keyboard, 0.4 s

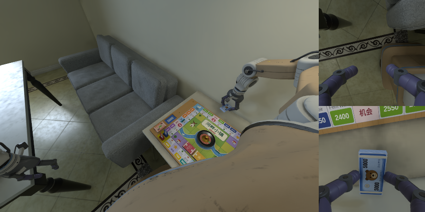R 465 570 456, 8 100 5, -48 -1 87, 35, tips 0 -26 146, 0 25 146. L -484 533 69, 0 100 0, 87 0 50, 43, tips 0 30 146, 0 -30 147. Base. Camera 639, 0 78 63, 100 0 0

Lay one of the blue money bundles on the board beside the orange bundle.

R> a70 r30 s12 q35 x15
